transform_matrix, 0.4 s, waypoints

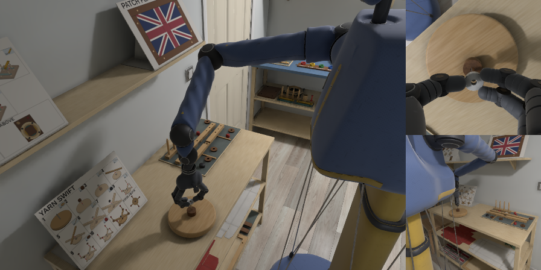R 631 149 111, 2 2 -100, 80 60 3, 18, tips 0 -22 158, 15 18 160, -15 18 160. Base. Camera 282 994 1112, 25 -78 -58, -96 -28 -4
matrix: -0.603 0.797 0.023 0.631 0.798 0.603 0.015 0.149 -0.002 0.028 -1.000 0.111; gripper: 0.018; thumb: 0.000 -0.022 0.158; index: 0.015 0.018 0.160; middle: -0.015 0.018 0.160
base: 0.000 0.000 0.000

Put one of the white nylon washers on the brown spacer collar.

matrix: -0.606 0.795 0.013 0.632 0.795 0.606 0.008 0.147 -0.002 0.015 -1.000 0.100; gripper: 0.004; thumb: 0.000 -0.019 0.157; index: 0.015 0.015 0.158; middle: -0.015 0.014 0.158
base: 0.000 0.001 0.001
